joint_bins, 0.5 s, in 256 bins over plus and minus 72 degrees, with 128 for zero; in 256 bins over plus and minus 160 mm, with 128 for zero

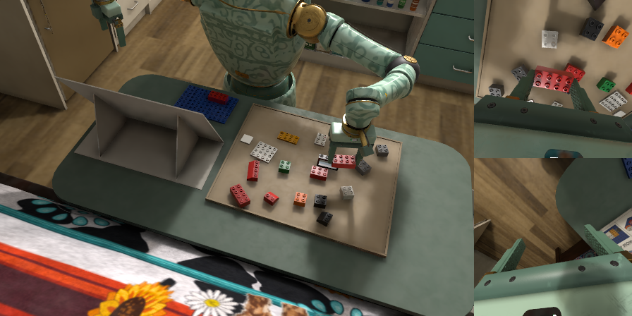R joints 139 74 -90 124 -120 135 -157, 455 -332 184, 0 0 -100, 35 94 0, 110. L joints 64 82 -26 102 136 -134 -89, 493 504 95, 0 1 -100, 43 -90 -1, 62. Torso joints 90. Base. Camera 1272 590 957, -56 -31 -77, -50 87 2

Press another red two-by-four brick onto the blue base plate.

128 128 128 128 128 128 128 255 143 118 113 162 138 122 170 122 128 128 128 128
